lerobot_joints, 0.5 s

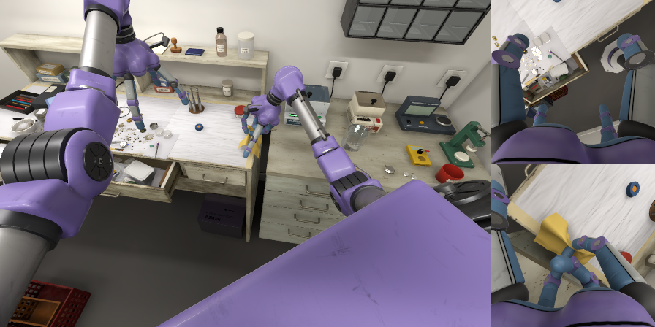R joints 26 26 85 87 -118 80, 666 -355 61, 26 36 -89, 80 -60 -1, 92, tips 0 -138 164, 10 0 177, 0 -26 114, -9 0 177. L joints 78 -24 32 52 -144 143, 737 -32 272, 0 0 -100, -43 -90 0, 195, tips 0 110 179, 110 0 179, 0 -110 179, -110 0 179. Camera 88 -35 674, 56 -29 -78, -46 -89 0
{"right_j1.pos": 26.0, "right_j2.pos": 26.2, "right_j3.pos": 85.1, "right_j4.pos": 87.0, "right_j5.pos": -117.9, "right_j6.pos": 79.6, "right_grip.pos": 47, "right_thumb_x.pos": 0.0, "right_thumb_y.pos": -137.6, "right_thumb_z.pos": 163.6, "right_index_x.pos": 10.5, "right_index_y.pos": -0.1, "right_index_z.pos": 177.2, "right_middle_x.pos": 0.0, "right_middle_y.pos": -25.6, "right_middle_z.pos": 113.6, "right_ring_x.pos": -9.2, "right_ring_y.pos": -0.2, "right_ring_z.pos": 176.7, "left_j1.pos": 78.0, "left_j2.pos": -23.5, "left_j3.pos": 32.0, "left_j4.pos": 52.1, "left_j5.pos": -144.2, "left_j6.pos": 143.0, "left_grip.pos": 100, "left_thumb_x.pos": 0.0, "left_thumb_y.pos": 109.8, "left_thumb_z.pos": 178.8, "left_index_x.pos": 109.9, "left_index_y.pos": 0.0, "left_index_z.pos": 178.8, "left_middle_x.pos": 0.0, "left_middle_y.pos": -109.9, "left_middle_z.pos": 178.8, "left_ring_x.pos": -109.9, "left_ring_y.pos": 0.0, "left_ring_z.pos": 178.8}

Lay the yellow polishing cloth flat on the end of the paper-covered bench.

{"right_j1.pos": 26.9, "right_j2.pos": 23.2, "right_j3.pos": 82.8, "right_j4.pos": 81.4, "right_j5.pos": -120.5, "right_j6.pos": 78.6, "right_grip.pos": 47, "right_thumb_x.pos": 0.0, "right_thumb_y.pos": -137.0, "right_thumb_z.pos": 163.2, "right_index_x.pos": 1.7, "right_index_y.pos": -0.2, "right_index_z.pos": 172.3, "right_middle_x.pos": 0.0, "right_middle_y.pos": -25.5, "right_middle_z.pos": 113.1, "right_ring_x.pos": -1.6, "right_ring_y.pos": -0.1, "right_ring_z.pos": 172.0, "left_j1.pos": 77.9, "left_j2.pos": -23.5, "left_j3.pos": 32.1, "left_j4.pos": 52.2, "left_j5.pos": -144.2, "left_j6.pos": 143.0, "left_grip.pos": 100, "left_thumb_x.pos": 0.0, "left_thumb_y.pos": 109.8, "left_thumb_z.pos": 178.8, "left_index_x.pos": 109.9, "left_index_y.pos": 0.0, "left_index_z.pos": 178.8, "left_middle_x.pos": 0.0, "left_middle_y.pos": -109.9, "left_middle_z.pos": 178.8, "left_ring_x.pos": -109.9, "left_ring_y.pos": 0.0, "left_ring_z.pos": 178.8}
